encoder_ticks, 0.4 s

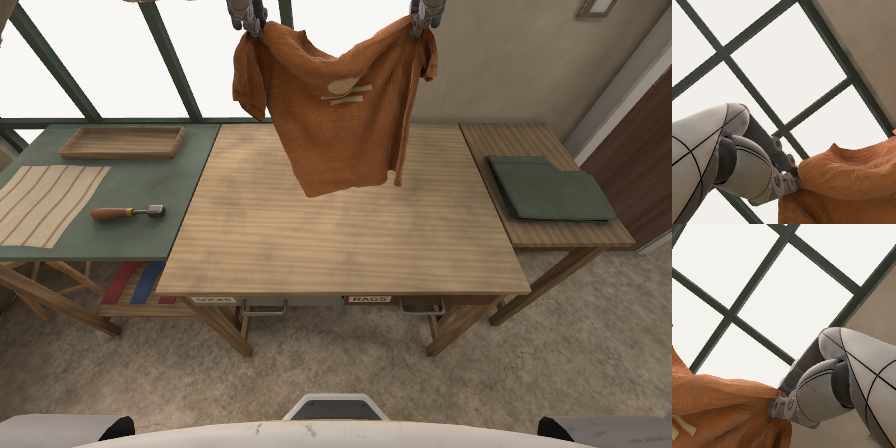R joints 111 69 -77 120 -124 72 -100, 619 -119 1300, 49 4 -87, 86 8 50, 0, tips 17 42 136, 20 58 136, 8 57 137, -11 51 132. L joints 76 55 -30 120 -135 95 -123, 622 121 1296, 49 -4 -87, -87 8 -49, 0, tips 17 -43 135, 26 -55 136, 6 -54 136, -12 -51 131. Torso joints 766. Base. Head 0 53. Camera 130 0 1456, 60 0 -80, 0 -100 0
3309,2832,1169,3408,640,2866,912,0,17,42,136,20,58,136,8,57,137,-11,51,132,2914,2668,1703,3411,515,3133,648,0,17,-43,135,26,-55,136,6,-54,136,-12,-51,131,766,0,0,2048,2049,2648

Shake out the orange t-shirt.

3311,2833,1170,3406,640,2866,910,0,22,77,119,21,38,127,6,43,130,-11,51,132,2917,2670,1703,3412,513,3132,648,0,21,-76,119,21,-35,127,5,-43,131,-12,-51,131,766,0,0,2048,2049,2647
